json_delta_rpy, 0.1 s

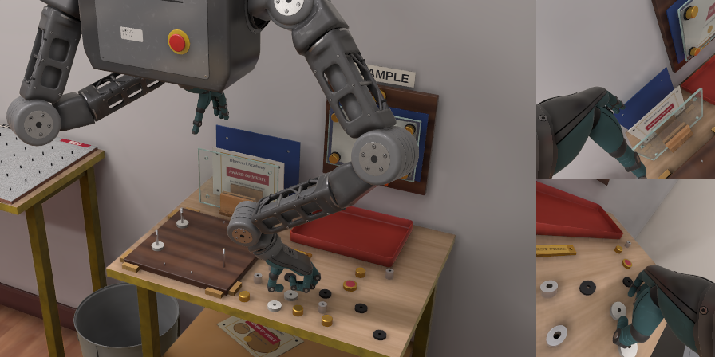R 11 -269 17, 0 0 -100, 50 -87 0, 25, tips 17 19 106, 16 74 108, 6 44 74, -10 40 66. L 278 82 259, 0 1 -100, -98 18 1, 96, tips 15 12 123, 21 -106 124, 4 -106 125, -13 -107 122. Base. Camera -1231 -764 1025, 80 36 -47, 42 -91 1

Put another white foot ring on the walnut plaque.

{"right": {"position": {"x": -0.3, "y": 0.6, "z": -5.7}, "grip": 0.24, "thumb": {"thumb_x": 0.0, "thumb_y": 2.6, "thumb_z": 0.0}, "index": {"index_x": 0.0, "index_y": -2.2, "index_z": -0.1}}}
